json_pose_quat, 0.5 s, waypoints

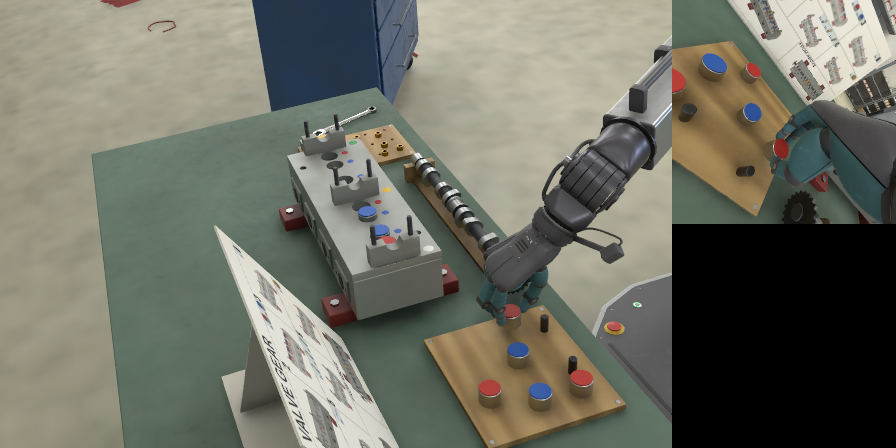R 708 308 27, 1 -19 -98, 100 5 0, 25, tips 15 29 121, 24 69 123, 6 68 123, -8 30 71, -17 30 63. Base. Camera 1156 1193 850, -19 -82 -55, -95 29 -12
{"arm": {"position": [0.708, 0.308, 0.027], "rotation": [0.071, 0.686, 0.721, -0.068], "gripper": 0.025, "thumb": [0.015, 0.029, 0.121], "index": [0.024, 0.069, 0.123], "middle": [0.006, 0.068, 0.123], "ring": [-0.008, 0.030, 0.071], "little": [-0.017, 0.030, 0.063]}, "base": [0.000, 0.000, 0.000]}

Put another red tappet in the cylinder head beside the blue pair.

{"arm": {"position": [0.715, 0.293, 0.121], "gripper": 0.010, "thumb": [0.016, 0.040, 0.117], "index": [0.023, 0.062, 0.122], "middle": [0.006, 0.062, 0.121], "ring": [-0.008, 0.028, 0.065], "little": [-0.016, 0.031, 0.058]}}
